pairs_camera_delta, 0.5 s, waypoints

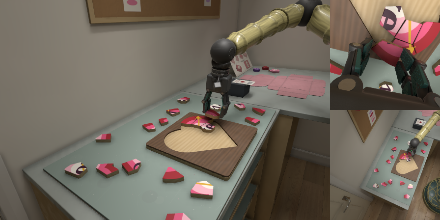R 202 -1 819, -1 89 46, -82 -27 50, 59. Camera 417, -4 -92 -40

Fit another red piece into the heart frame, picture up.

position x=+8 y=+19 z=-21 rotation rx=+0.0 ry=+13.3 rz=+7.5 grip=-10
